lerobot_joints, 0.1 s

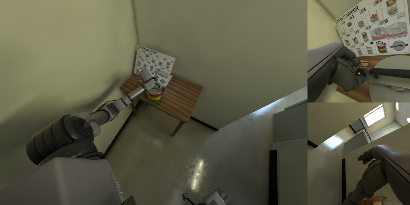R joints -29 12 132 159 54 -170, 362 -267 156, 25 -40 -88, 96 2 27, 96, tips 15 -12 123, 26 105 124, 5 106 125, -16 106 122, -40 102 103. L joints 11 33 86 -2 -78 62, 494 587 196, 3 5 -100, -45 -89 -6, 15, tips 15 -33 123, 22 -63 125, 5 -63 125, -12 -42 57, -27 -38 52. Torso joints 587. Base. Head 55 60. Camera 198 55 883, 28 41 -87, 82 -57 0
{"right_j1.pos": -28.6, "right_j2.pos": 12.5, "right_j3.pos": 131.8, "right_j4.pos": 159.4, "right_j5.pos": 53.5, "right_j6.pos": -170.1, "right_grip.pos": 100, "right_thumb_x.pos": 15.0, "right_thumb_y.pos": -12.1, "right_thumb_z.pos": 123.1, "right_index_x.pos": 25.9, "right_index_y.pos": 105.4, "right_index_z.pos": 124.4, "right_middle_x.pos": 5.0, "right_middle_y.pos": 106.3, "right_middle_z.pos": 125.3, "right_ring_x.pos": -16.1, "right_ring_y.pos": 106.2, "right_ring_z.pos": 121.7, "right_little_x.pos": -39.7, "right_little_y.pos": 102.0, "right_little_z.pos": 103.2, "left_j1.pos": 11.5, "left_j2.pos": 33.1, "left_j3.pos": 85.6, "left_j4.pos": -2.5, "left_j5.pos": -78.1, "left_j6.pos": 62.3, "left_grip.pos": 16, "left_thumb_x.pos": 14.7, "left_thumb_y.pos": -32.6, "left_thumb_z.pos": 123.1, "left_index_x.pos": 21.9, "left_index_y.pos": -62.6, "left_index_z.pos": 124.8, "left_middle_x.pos": 5.0, "left_middle_y.pos": -63.2, "left_middle_z.pos": 124.7, "left_ring_x.pos": -11.6, "left_ring_y.pos": -41.6, "left_ring_z.pos": 57.2, "left_little_x.pos": -27.3, "left_little_y.pos": -38.1, "left_little_z.pos": 52.5, "t1.pos": 586.7, "forward.pos": 0.0, "left.pos": 0.0, "turn_left.pos": 0.0, "pan.pos": 55.4, "tilt.pos": 60.1}

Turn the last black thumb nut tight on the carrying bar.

{"right_j1.pos": -28.6, "right_j2.pos": 12.4, "right_j3.pos": 131.8, "right_j4.pos": 159.4, "right_j5.pos": 53.5, "right_j6.pos": -170.2, "right_grip.pos": 100, "right_thumb_x.pos": 15.0, "right_thumb_y.pos": -12.0, "right_thumb_z.pos": 123.1, "right_index_x.pos": 25.9, "right_index_y.pos": 105.4, "right_index_z.pos": 124.4, "right_middle_x.pos": 5.0, "right_middle_y.pos": 106.3, "right_middle_z.pos": 125.3, "right_ring_x.pos": -16.1, "right_ring_y.pos": 106.2, "right_ring_z.pos": 121.8, "right_little_x.pos": -39.7, "right_little_y.pos": 102.0, "right_little_z.pos": 103.2, "left_j1.pos": 8.3, "left_j2.pos": 36.3, "left_j3.pos": 88.3, "left_j4.pos": 3.5, "left_j5.pos": -73.3, "left_j6.pos": 56.5, "left_grip.pos": 0, "left_thumb_x.pos": 22.7, "left_thumb_y.pos": -80.5, "left_thumb_z.pos": 91.4, "left_index_x.pos": 19.9, "left_index_y.pos": -34.0, "left_index_z.pos": 110.9, "left_middle_x.pos": 5.0, "left_middle_y.pos": -35.9, "left_middle_z.pos": 108.7, "left_ring_x.pos": -11.6, "left_ring_y.pos": -42.4, "left_ring_z.pos": 55.9, "left_little_x.pos": -27.1, "left_little_y.pos": -38.2, "left_little_z.pos": 52.3, "t1.pos": 586.8, "forward.pos": 0.1, "left.pos": 0.2, "turn_left.pos": 0.0, "pan.pos": 55.4, "tilt.pos": 60.1}
